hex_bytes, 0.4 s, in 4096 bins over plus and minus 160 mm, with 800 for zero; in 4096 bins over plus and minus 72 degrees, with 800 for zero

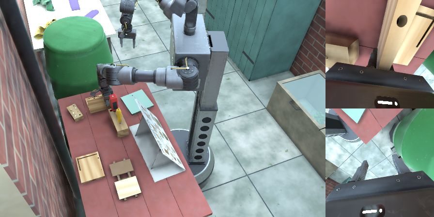R -183 1293 1675, 0 100 0, -100 0 8, 70. L -307 1524 1365, 0 100 0, -37 0 93, 15. Base. Camera 1576, 3 75 66, 100 -4 0

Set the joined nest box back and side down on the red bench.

8008008008008008005D780180480D8057FA8009DE800800800
